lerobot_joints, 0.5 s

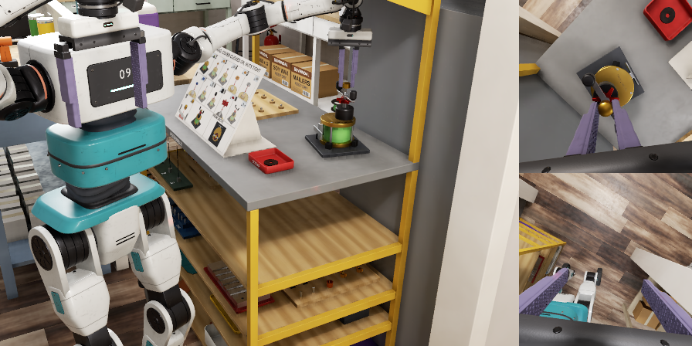R joints 130 42 -89 94 -56 115 -121, 385 -215 390, 0 0 -100, 0 -100 0, 128. L joints 38 101 -28 61 -87 103 89, 264 730 212, 0 0 -100, -83 -56 0, 24. Torso joints 390. Base. Camera 1231 -768 727, -60 68 -43, 75 67 1
{"right_j1.pos": 130.3, "right_j2.pos": 42.5, "right_j3.pos": -88.5, "right_j4.pos": 93.6, "right_j5.pos": -56.1, "right_j6.pos": 115.1, "right_j7.pos": -120.7, "right_grip.pos": 100, "left_j1.pos": 38.1, "left_j2.pos": 100.8, "left_j3.pos": -28.5, "left_j4.pos": 61.1, "left_j5.pos": -87.4, "left_j6.pos": 102.7, "left_j7.pos": 89.4, "left_grip.pos": 19, "t1.pos": 389.9, "forward.pos": 0.0, "left.pos": 0.0, "turn_left.pos": 0.0}

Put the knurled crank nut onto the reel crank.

{"right_j1.pos": 130.3, "right_j2.pos": 42.4, "right_j3.pos": -88.5, "right_j4.pos": 93.6, "right_j5.pos": -56.1, "right_j6.pos": 115.1, "right_j7.pos": -120.6, "right_grip.pos": 100, "left_j1.pos": 39.6, "left_j2.pos": 101.8, "left_j3.pos": -35.6, "left_j4.pos": 62.6, "left_j5.pos": -84.0, "left_j6.pos": 98.2, "left_j7.pos": 88.2, "left_grip.pos": 0, "t1.pos": 389.9, "forward.pos": 0.0, "left.pos": 0.0, "turn_left.pos": 0.0}
